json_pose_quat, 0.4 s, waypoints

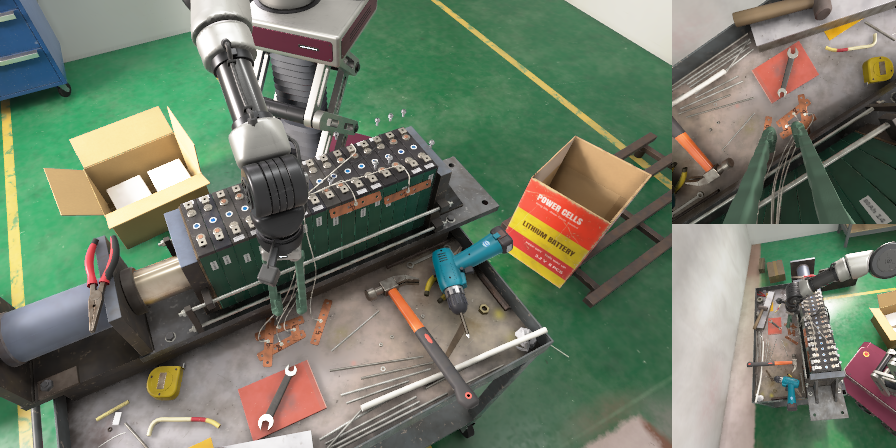R 716 311 123, 18 6 -98, 44 -90 2, 23. Camera 1012 530 825, -56 -24 -80, -37 93 -1
{"arm": {"position": [0.716, 0.311, 0.123], "rotation": [0.011, -0.970, -0.226, -0.093], "gripper": 0.023}}

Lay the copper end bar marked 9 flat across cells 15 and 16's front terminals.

{"arm": {"position": [0.715, 0.311, 0.064], "rotation": [0.006, -0.971, -0.227, -0.079]}}
